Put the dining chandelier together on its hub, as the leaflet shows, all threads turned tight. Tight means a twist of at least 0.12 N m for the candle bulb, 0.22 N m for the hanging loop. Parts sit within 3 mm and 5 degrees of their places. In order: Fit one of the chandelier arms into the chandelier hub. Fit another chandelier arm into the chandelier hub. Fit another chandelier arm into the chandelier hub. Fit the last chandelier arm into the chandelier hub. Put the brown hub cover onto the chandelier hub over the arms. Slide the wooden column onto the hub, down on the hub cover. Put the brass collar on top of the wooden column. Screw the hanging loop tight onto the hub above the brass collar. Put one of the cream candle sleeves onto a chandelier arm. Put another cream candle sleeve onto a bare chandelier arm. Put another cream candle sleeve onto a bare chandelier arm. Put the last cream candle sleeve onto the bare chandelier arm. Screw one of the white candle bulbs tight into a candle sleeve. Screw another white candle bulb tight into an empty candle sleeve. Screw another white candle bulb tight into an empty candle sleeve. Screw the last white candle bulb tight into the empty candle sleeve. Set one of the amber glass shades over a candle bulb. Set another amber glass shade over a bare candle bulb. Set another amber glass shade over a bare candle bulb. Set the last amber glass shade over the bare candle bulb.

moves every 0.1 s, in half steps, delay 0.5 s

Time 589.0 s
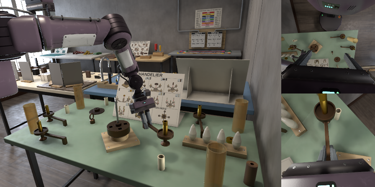C519 R507614442526589463418501443012e476506411 L408501442500600500417500555110e325429450

R497508497500500498500
hold
hold
hold
hold
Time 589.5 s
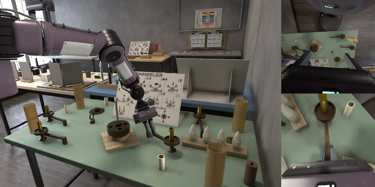C519 R509624443530587462422500437012e471515416 L408501442500600500417500555110e326429450

hold
R495496497
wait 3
R498500499502500500500
R498506499502500501500
R498508499503500503500
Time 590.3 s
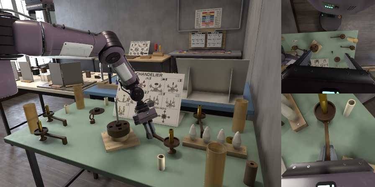C519 R509625443531587462422500437012e471516415 L408501442500600500417500555110e326429450

R496506499
R495504497
R496504499e492518500
R498502499
hold
hold
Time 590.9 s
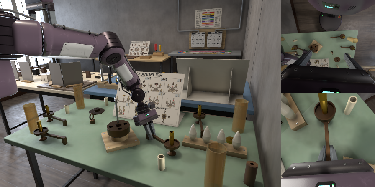C519 R509627443529589464422500437012e471516414 L408501442500600500417500555110e326429450

R498498499500500500522
hold
hold
hold
hold
hold
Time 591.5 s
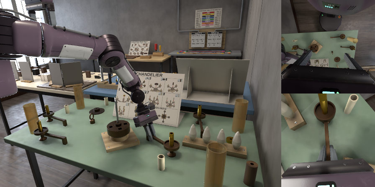C519 R509628443529589464422500437012e471518414 L408501442500600500417500555110e326429450

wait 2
R497498497502500501500
R499498496508500506500
R499498496515500511500
R499500494520500514500e541492449
R499498494523500519500
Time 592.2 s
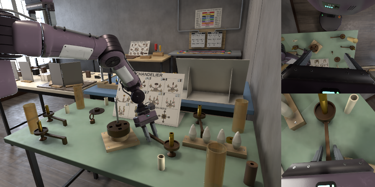C519 R509628443529589464422500437034e471518414 L408501442500600500417500555110e326429450

R499498496526500522500
R500496500528500522500
R497498497525500519500
R497498497520500516500
R498498499515500513500
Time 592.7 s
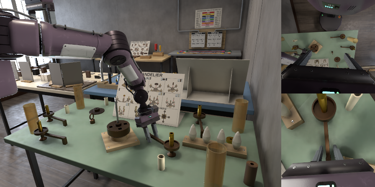C519 R509628442516597480422500437034e480515402 L408501442500600500417500555110e326429450

R500496498510500508500
R497496497505500505500
hold
R498498499
hold
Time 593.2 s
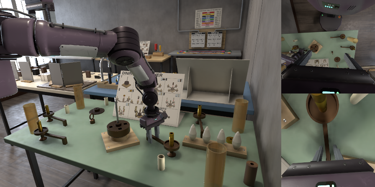C519 R509628442502600498422500437034e487513388 L408501442500600500417500555110e325429450

R498498499500500498466
hold
R498498499500500500500
hold
hold
hold
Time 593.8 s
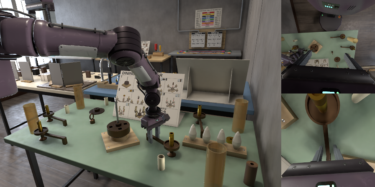C519 R509628442500600500422500437034e487513386 L408501442500600500417500555110e325429450

hold
hold
R498492500
R498480500
R498464499
